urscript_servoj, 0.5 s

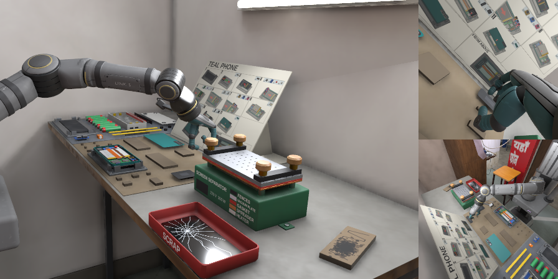R joints -28 62 -75 73 87 58 -50, 647 -89 44, 2 0 -100, 100 0 2, 15, tips 14 20 91, 14 59 92, 5 36 62. Torso joints 399. Base. Camera 98 -946 353, 53 80 -26, 84 -54 4
servoj([-0.4802, 1.0746, -1.3137, 1.2774, 1.5184, 1.0145, -0.8732])
rq_move(207)
set_thumb([0.014, 0.020, 0.091])
set_index([0.014, 0.059, 0.092])
set_middle([0.005, 0.036, 0.062])
set_torso([0.399])
set_base([0.000, 0.000, 0.0000])

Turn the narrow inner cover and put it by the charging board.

servoj([-0.2138, 1.2238, -1.2325, 0.8941, 1.5099, 1.0295, -0.7356])
set_middle([0.005, 0.036, 0.063])
